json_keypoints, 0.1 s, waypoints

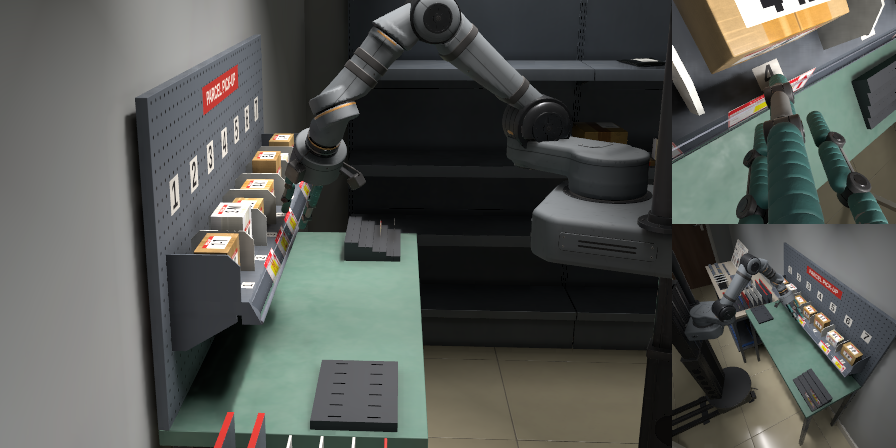R 655 52 209, 46 -39 -80, 57 -56 60, 42. Camera -175 1602 706, 42 -86 -29, -90 -43 -1
{"arm": {"points": [600.2, 97.9, 305.5, 637.3, 69.1, 190.8, 672.9, 34.1, 227.9]}}

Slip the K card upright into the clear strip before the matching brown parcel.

{"arm": {"points": [600.0, 98.1, 304.2, 636.3, 69.1, 189.3, 672.1, 34.2, 226.2]}}
